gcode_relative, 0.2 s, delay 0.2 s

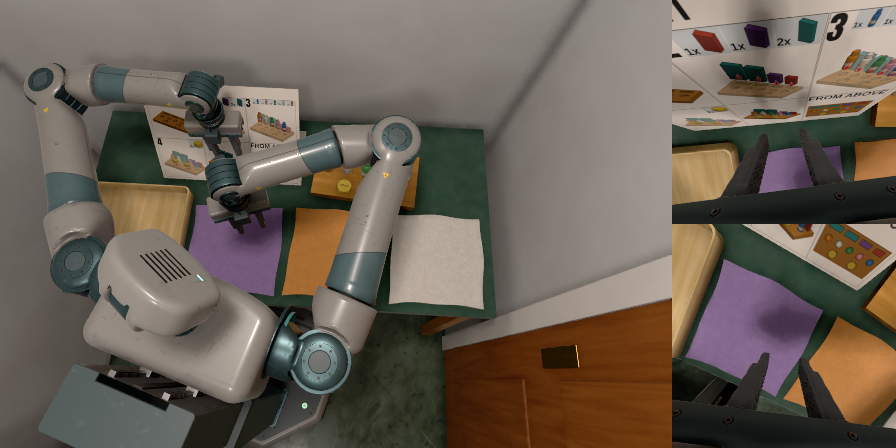R 317 55 160, 0 -1 -100, 59 -81 0, 45. L 485 200 159, 0 0 -100, 34 -94 0, 47. Base. Camera 57 -270 1161, 32 12 -94, 35 -94 0

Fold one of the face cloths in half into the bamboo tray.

T1 G91 G1 X-4.7 Y8.1 Z0.2 A-0.2 B0.0 C-1.0 S47.0
T2 G91 G1 X0.2 Y1.7 Z0.5 A-0.1 B0.0 C2.6 S46.9
